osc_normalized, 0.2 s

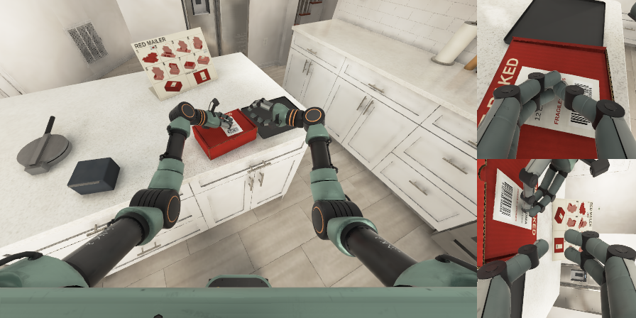R 714 -61 174, 52 83 -23, 14 18 97, 17, tips 0 -18 145, 12 17 146, -12 17 146. L 738 39 100, 51 -65 -56, -79 -61 -1, 0, tips 0 5 143, 12 -3 146, -12 -9 147. Base. Head 0 52. Camera 129 -1 613, 62 0 -79, 0 -100 0

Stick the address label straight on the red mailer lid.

[0.001, 0.002, -0.001, 0.000, 0.000, 0.000, 0.73, 0.000, 0.000, 0.000, 0.000, 0.000, 0.000, 0.000, 0.000, 0.000, -0.080, -0.052, -0.003, 0.000, 0.000, 0.000, 1.00, 0.000, 0.000, 0.000, 0.000, 0.000, 0.000, 0.000, 0.000, 0.000, 0.000, 0.000, 0.000, 0.000, 0.000]
